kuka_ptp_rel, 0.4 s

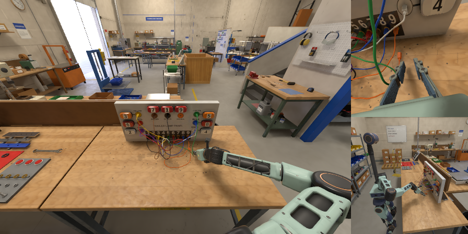R joints 72 88 71 129 -143 48 66, 568 -24 46, 68 16 -71, 23 -97 1, 30. Torso joints 434. Base. Head 0 34. Camera 9 135 729, 83 0 -56, 0 -100 0

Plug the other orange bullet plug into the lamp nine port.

PTP_REL {A1 -1.72, A2 0.80, A3 0.21, A4 0.04, A5 -0.77, A6 1.74, A7 1.18}
